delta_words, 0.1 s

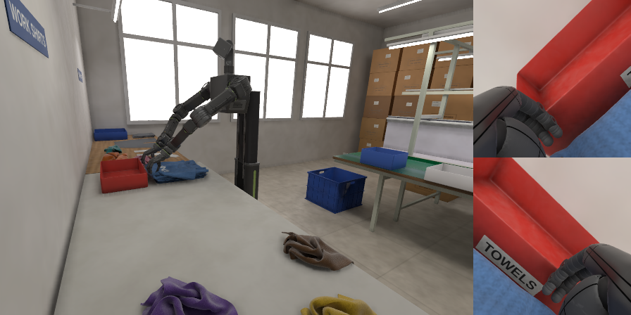R -599 435 1513, -15 98 -9, -86 -17 -49, 23, tips 12 21 104, 18 56 105, 3 57 105, -11 56 102, -23 57 92. L -498 435 1340, -15 98 -9, 86 17 48, 21, tips 13 -22 105, 18 -56 105, 3 -56 105, -11 -56 102, -23 -58 92. Base. Camera 514, 1 24 97, 100 -3 0

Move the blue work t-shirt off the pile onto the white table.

R right 2 up 30 away 1 tipaway 0 open 1t500501500i500501500m500501500r500502500l500503500 L right 2 up 30 away 1 open 3t500500500i500498500m500498500r500498500l500497500
